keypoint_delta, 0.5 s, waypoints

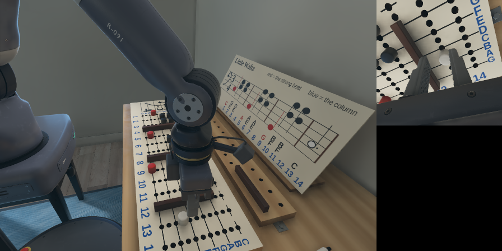R 10 331 264, 0 100 0, 12 0 -99, 30. Base. Camera 383, 1 50 86, 100 -1 0

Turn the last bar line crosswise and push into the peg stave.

R565499535526499495469499505 B500500500
